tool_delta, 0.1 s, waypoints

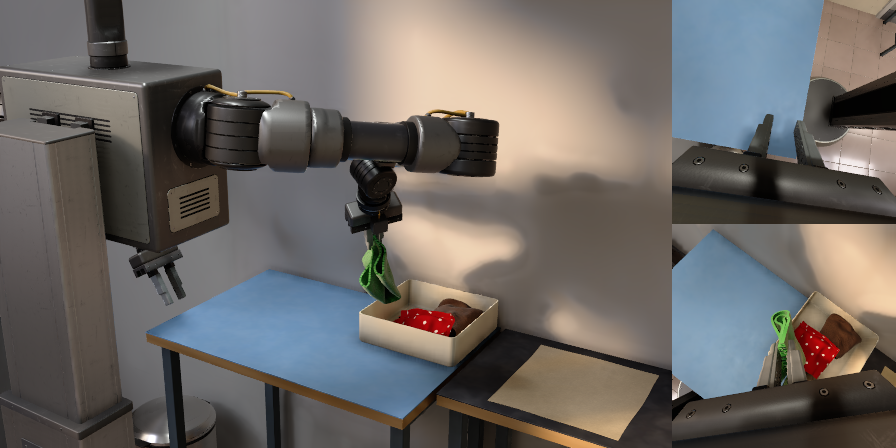R 76 608 1677, 3 86 51, 95 -18 24, 9. L -373 755 1731, 42 87 -27, -56 1 -83, 30. Base. Camera 1640, 0 32 95, 100 1 0

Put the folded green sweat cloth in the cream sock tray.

R486552496494500509498 L501500500501498500500 B500500499
